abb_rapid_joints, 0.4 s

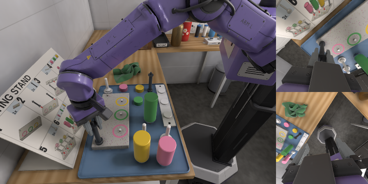R joints 154 34 59 105 105 110 -135, 394 -117 380, 0 0 -100, -41 -91 0, 94. L joints 126 17 -26 67 32 -69 -46, 555 516 120, 1 0 -100, -48 -88 -1, 26. Torso joints 743. Camera 317 741 529, 25 -71 -66, -95 -32 -1
T_ROB_R: MoveAbsJ [154.4,33.8,59.4,104.9,105.5,110.2,-135.2], vmax, fine, tool0;
T_ROB_R: g_MoveTo 94.0;
T_ROB_L: MoveAbsJ [126.0,17.3,-25.9,66.8,32.1,-68.6,-45.8], vmax, fine, tool0;
T_ROB_L: g_MoveTo 25.9;
Set_torso [742.7];

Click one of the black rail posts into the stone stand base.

T_ROB_R: MoveAbsJ [154.4,33.8,59.3,104.9,105.5,110.1,-135.2], vmax, fine, tool0;
T_ROB_L: MoveAbsJ [125.7,17.6,-25.7,65.6,32.4,-70.1,-45.1], vmax, fine, tool0;
T_ROB_L: g_MoveTo 39.9;
